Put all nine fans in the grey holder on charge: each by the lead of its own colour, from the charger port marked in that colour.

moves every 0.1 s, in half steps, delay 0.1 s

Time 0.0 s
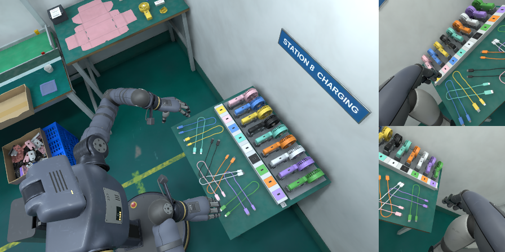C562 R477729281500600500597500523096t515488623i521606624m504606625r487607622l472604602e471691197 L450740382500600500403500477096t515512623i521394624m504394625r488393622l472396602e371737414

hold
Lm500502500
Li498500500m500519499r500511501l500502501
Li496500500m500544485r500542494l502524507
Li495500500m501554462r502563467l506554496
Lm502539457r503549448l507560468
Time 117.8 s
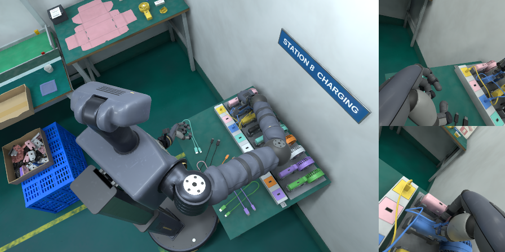C562 R531782418503600508460494591000t510537626i517553626m507544572r490541564l479539557e545704321 L463779382587549508520480404011t518472606i517434608m506457574r490459566l478461559e353746382

hold
Rt506511498i501493498 L509502510509510504500
Rt506515496i502488496m500500499r500500498l500501499 L516504520517522505500
Rt506517496i502487495m500500497r500500497l500500497 L517504522521528507500
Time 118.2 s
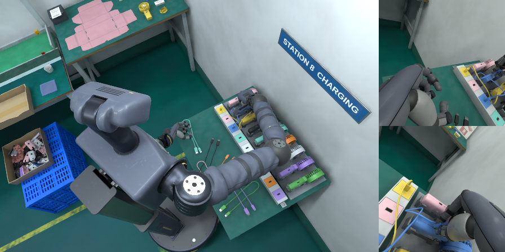C562 R531782418503600508460494591000t510537626i517553626m507544571r490541564l479539557e545704321 L464779383587550506515485402011t518472606i517434608m506457574r490459566l478461559e353746383

L514502519521528507500
R498496499m500500497r500500497l500501498 L513502516521526507500
R498488499m500500497r500500497l501501498 L512502514521526507500
R495478496m500500497l501501498 L512502514521526507500e505478541
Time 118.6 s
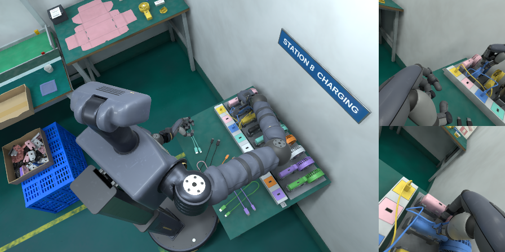C562 R531782418503600508460494591000t508538626i517552626m507544568r490541560l479540554e546703321 L467780387584554497495501400011t518472606i517434608m506457574r490459566l478461559e353742391

R490470492m500500497r500501497l500501498 L513502516521526507500
R479462483503498503500 L513502516521528507500
R467460471507494505500m500501498r499501498l500501499e524468469 L513502516521528507500
R457466458514488508500 L516502518521526507500
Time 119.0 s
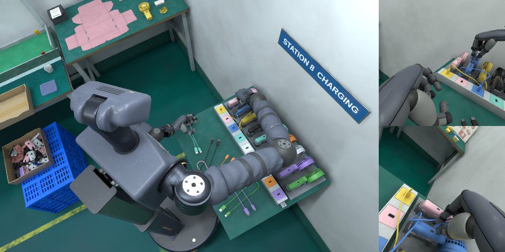C562 R528775415502599510459492591000t508538626i517552626m507544564r490541557l479541552e548699318 L470781390580559489474516405011t518472606i517434608m506457574r490459566l478461559e354738400

R450472453522484514500 L518502518518524508500
R449482451525482517500m500500499r500502499l500500499 L512500514511514505500
R451488451525482517500
R450494453525482517500
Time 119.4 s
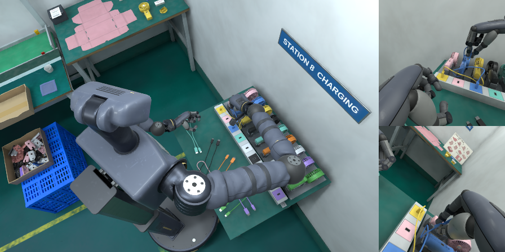C562 R517769406490596526450473583000t508538626i517552626m507545563r490543556l478542551e553700305 L473781394575564485461525411011t518472606i517434608m506457574r490459566l478461559e355734405

R451498456525482517500
R452502458527482518500
R452506458527482518500
R452510458525482517500
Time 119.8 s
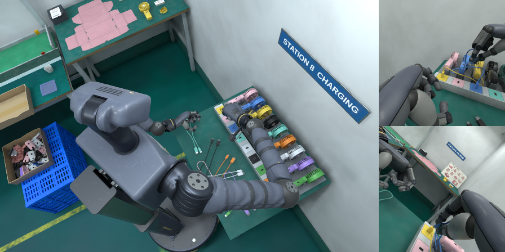C562 R505768397474587541445451568000t508538626i517552626m507545563r490543556l478542551e549716289 L473781394575564485461525411011t518472606i517434608m506457574r490459566l478461559e355734405

R452512460525482517500e453566457
R451516462528480516500e449560466
R452518465528482516500
R454524470526484515500
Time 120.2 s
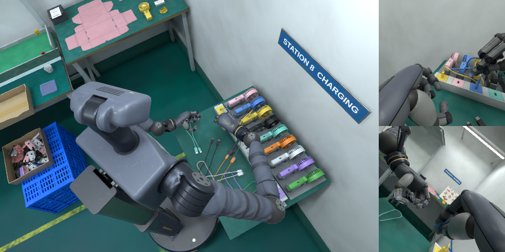C562 R494770388457573553444432548000t508538626i517552626m507545563r490543556l478542551e539731278 L473781394575564485461525411011t518472606i517434608m506457574r490459566l478461559e355734405

R456530475521484513500
R464534487512490507500
R477530497
R489518500
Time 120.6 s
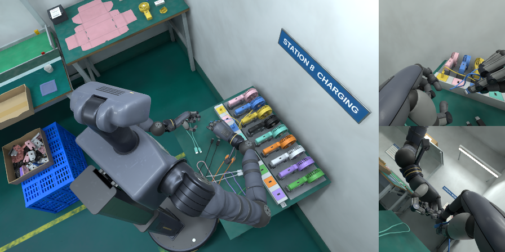C562 R486776384447562557447423534000t508538626i517552626m507545563r490543556l478542551e528741276 L473781394575564485461525411011t518472606i517434608m506457574r490459566l478461559e355734405

R496506500
L500500500500502500500
hold
L500500500
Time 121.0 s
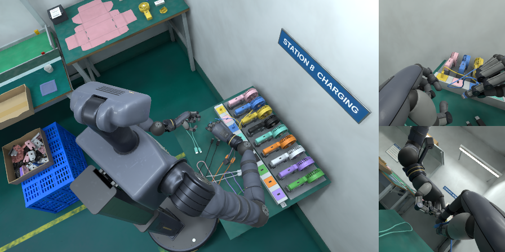C562 R485778384447562557446423534000t508538626i517552626m507545563r490543556l478542551e527743276 L473781394575564484460525412011t518472606i517434608m506457574r490459566l478461559e355734405

hold
L503500499500498500500
L513502490505492498500
L524504484510486498500
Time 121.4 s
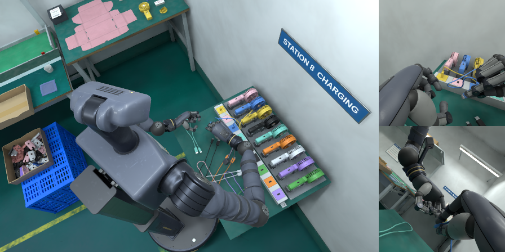C562 R485778384447563557446423535000t508538626i517552626m507545563r490543556l478542551e527742276 L473781394576564486462526411011t518472606i517434608m506457574r490459566l478461559e355734405

L531504478512482496500
L533504477512480496500e544550458
L533504479508486497500e541538469
L531504483
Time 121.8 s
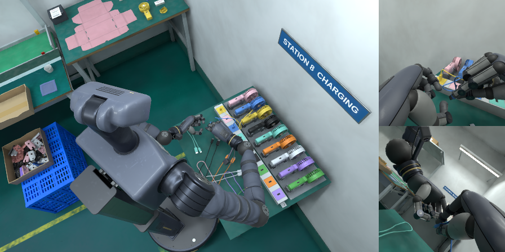C562 R485778384447563557446423535000t508538626i517552626m507545563r490543556l478542551e527743276 L480782389578562501474534410011t518472606i517434608m506457574r490459566l478461559e363744397

L524502489
L518502492
hold
hold
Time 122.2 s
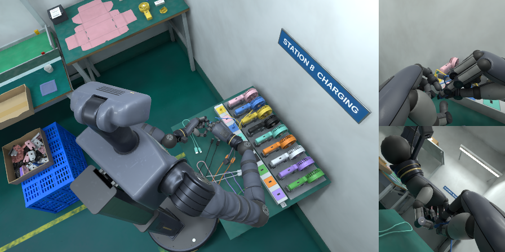C562 R485778384447563557446423535000t508538626i517552626m507545563r490543556l478542551e527743276 L485783387578562502475535410011t518472606i517434608m506457574r490459566l478461559e368748394

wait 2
R500500500 Lt500496500i501504500
Lt500495500i501505500
Li501505500
Li500505500
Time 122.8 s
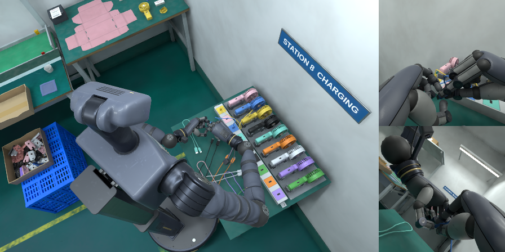C562 R485778384447563557446423535000t508538626i517552626m507545563r490543556l478542551e527743276 L485783387578562502475535410007t518469606i518437608m506457574r490459566l478461559e368748394

Lt500499500i500505500
Lt500498500i500505500
Lt500499500i500500499
Lt500500499i500502498m500500499r500500499
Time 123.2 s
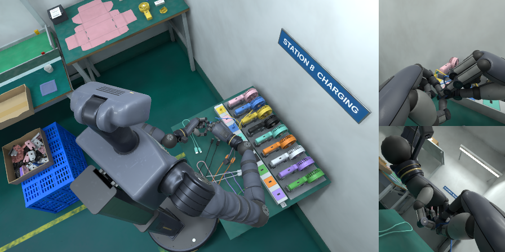C562 R485778384447563557446423535000t508538626i517552626m507545563r490543556l478542551e527743276 L485783387578562502475535410002t518466606i518442609m506457574r490459566l478461559e368748394

Lt500497498i501505497m500500497r500500497l501500498
Lt500495498i501507497
Lm500500497r500500497l501499497
Lt501495498m500500497r500500497
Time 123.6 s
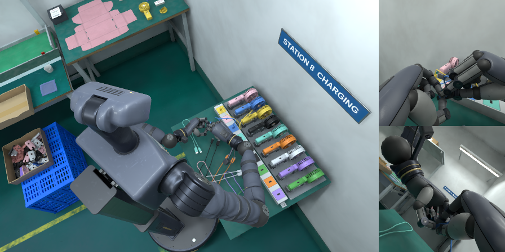C562 R485778384447563557446423535000t508538626i517552626m507545563r490543556l478542551e527743276 L485783387578562502475535410001t518466606i518443608m506456572r490459564l479461558e368748394

Li501506497m500500497l500500498
Lm500500497r499500497l500500498
Lm500500497l500500498
Rt506512497i501491497 Lt500494497i501508497m500500497r500500497l500499498
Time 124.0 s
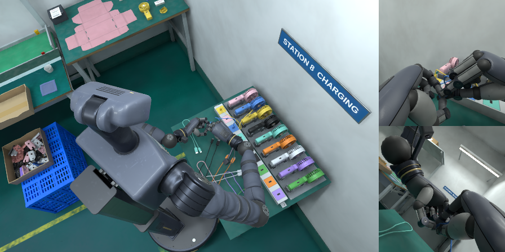C562 R485778384447563557446423535000t508538626i517552626m507545563r490543556l478542551e527743276 L485783387578562502475535410001t518465606i518443608m507456568r490459561l479460555e368748394

Rt502504499i500497499 Lt501491495i502510495m500500497r500499497l500499498
Rt500499500i500501500 Lt501490495i502511494m500500497l500499498
Rt500498500i500502500 Lt501490495i502511494m500499498
Rt500497500i500503500 Lr500499499l500499499
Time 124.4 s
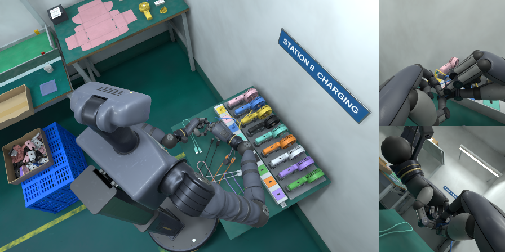C562 R485778384447563557446423535000t508537626i517553626m507545563r490543556l478542551e527743276 L485783387578562502475535410000t518465605i518443608m507456564r490459557l478459552e368748394

Rt500496500i500504500 Lm500499499
Rt503492499i498510499m500499505r500498504l500499504
Rt505495499i498508499m500499506r500499503l500499503
Rt505498499i498505500m500499507r500498506l501498505
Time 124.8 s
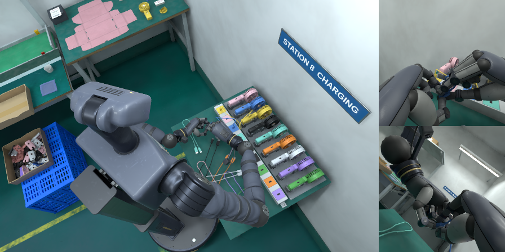C562 R485778384447563557446423535005t509532626i517559626m507545564r490543557l478541552e527743276 L485783387578562502475535410000t518465605i518444608m507455563r490458556l478458551e368748394

Rm500501504r500499504l500500503
R500500500503498499500t502501500m500501503r500500504l500500503
R500500500508492492500i500499500m500500502r500500502l500500502
R502498501512484486500m499500502r500500502
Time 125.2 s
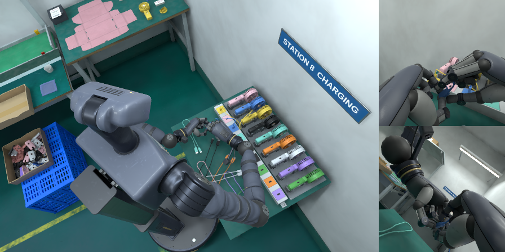C562 R485778384447562557446423534009t514530625i515564626m507544571r490541563l478540557e527743277 L485783387578562502475535410000t518465605i518444608m507455563r490458556l478458551e368748394

R504498502514482482500m499500503r500500502l501500501
R502500501514482482500r500500502l501500501e516488524
R502500501514482482500m500500502r500499501
R502498501514480482500r500499501l500499501
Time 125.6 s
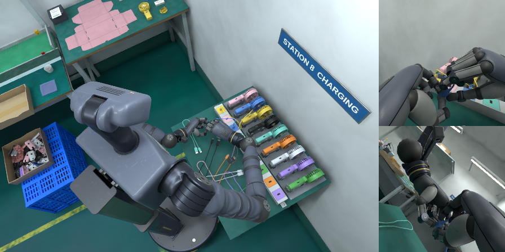C562 R485778384447563557434428518008t514530625i515563626m506544574r490541565l479540558e529741281 L485783387578562502475535410000t518465605i518444608m507455563r490458556l478458551e368748394

R502500501514480482500
R501498503514482482500
R501498503509490489500
R500500500
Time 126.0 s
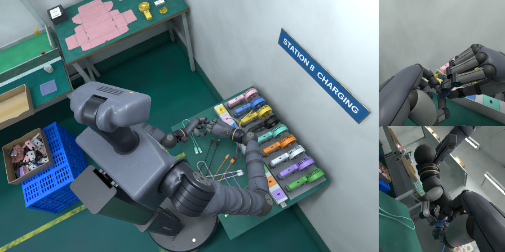C562 R486778385448564557423436501008t514530625i515563626m506544574r490540566l478539559e531739286 L485783387578562502475535410000t518465605i518444608m507455563r490458556l478458551e368748394

hold
hold
R499500497494512500500t501505500i501495500
R495498496488522497500t501506500i501494500 Lt502491496i503512493r500499499
